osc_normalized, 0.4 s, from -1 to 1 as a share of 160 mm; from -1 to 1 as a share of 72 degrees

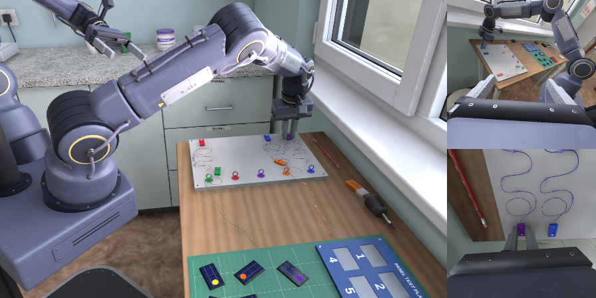R 630 -357 15, 15 9 -98, -72 69 -5, 15. L 378 51 249, -4 -93 -38, -95 -7 29, 110. Camera -228 -743 500, 69 51 -50, 60 -80 0

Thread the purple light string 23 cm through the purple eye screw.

[-0.033, 0.008, 0.242, -0.100, 0.027, -0.007, 1.00, 0.000, 0.000, 0.000, 0.000, 0.000, 0.000, -1.00]
